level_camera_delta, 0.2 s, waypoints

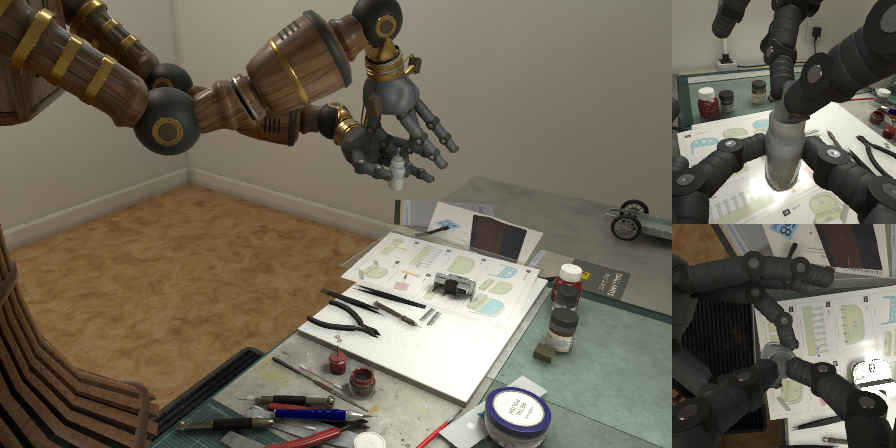R 114 296 949, 23 93 27, 83 -4 -55, 3, tips 0 -13 145, 23 91 139, 0 8 146, -23 91 139. L 112 344 958, 48 17 -86, -87 0 -49, 18, tips 0 19 144, 23 -77 145, 0 -17 146, -23 -77 145. Camera 1239, 1 42 91, 100 -2 0

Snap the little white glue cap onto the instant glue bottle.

R500497500500500500497t500505498i500500500m500491497r500500500 L499501500500500500486t500476489i500500500m500535481r500500500
